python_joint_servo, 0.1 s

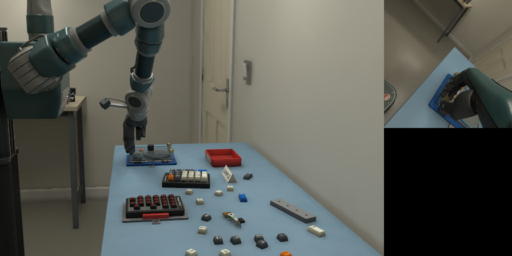R joints 123 14 -142 131 35 -2 59, 304 64 904, 0 0 -100, -13 99 0, 5, tips 16 36 124, 24 55 125, 5 58 125, -10 43 56, -22 42 51. Torso joints 679. Base. Camera 297 -1285 1246, 15 97 -20, 99 -15 1
arm.servo_j([2.153, 0.245, -2.478, 2.289, 0.608, -0.042, 1.035])
arm.gripper.move(0.005)
arm.move_thumb(0.016, 0.036, 0.124)
arm.move_index(0.024, 0.055, 0.125)
arm.move_middle(0.005, 0.058, 0.125)
arm.move_ring(-0.010, 0.043, 0.056)
arm.move_little(-0.022, 0.042, 0.051)
torso.move(0.679)
base.move(0.000, 0.000, 0.000)

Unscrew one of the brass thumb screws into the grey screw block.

arm.servo_j([2.214, 0.118, -2.552, 2.172, 0.433, 0.275, 1.015])
arm.gripper.move(0.000)
arm.move_thumb(0.016, 0.054, 0.118)
arm.move_index(0.022, 0.046, 0.122)
arm.move_middle(0.005, 0.049, 0.120)
arm.move_little(-0.021, 0.042, 0.051)
